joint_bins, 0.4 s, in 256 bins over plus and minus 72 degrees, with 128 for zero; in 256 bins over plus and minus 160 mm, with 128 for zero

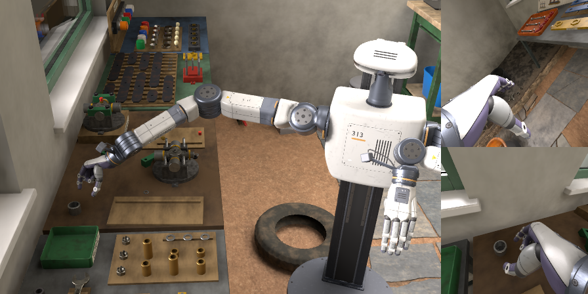R joints 38 94 -58 60 63 -42 106, 397 -893 78, 52 -15 -84, -30 -95 -2, 35, tips 15 12 124, 15 81 125, 7 43 74, -10 41 66, -21 39 59. L joints 101 35 -80 123 70 -97 85, 475 73 220, 0 0 -100, -100 0 0, 96, tips 15 12 123, 21 -106 124, 4 -106 125, -13 -107 122, -28 -104 102. Torso joints 600. Base. Camera 1540 -38 1085, -81 -27 -52, -32 95 1

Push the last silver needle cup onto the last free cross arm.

125 115 125 111 104 155 163 94 128 128 128 128 128 128 128 128 128 128 128 128 128 128 128 128 128 128 128 128 128 128 255 128 128 128 128 128 128 128 128 128 128 128 128 128 128 128 128 128 128 128
